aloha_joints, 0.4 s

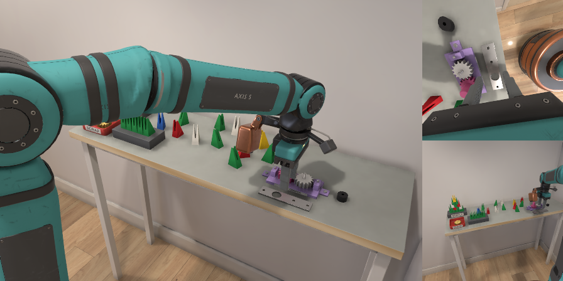R joints 5 1 106 0 72 -115, 657 -52 63, 0 0 -100, -94 -34 0, 44. Camera 83 -456 587, 54 66 -52, 77 -63 -1
[0.088, 0.025, 1.856, 0.000, 1.259, -2.001, 0.40]

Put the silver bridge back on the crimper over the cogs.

[0.088, 0.029, 1.878, 0.001, 1.234, -1.996, 0.40]
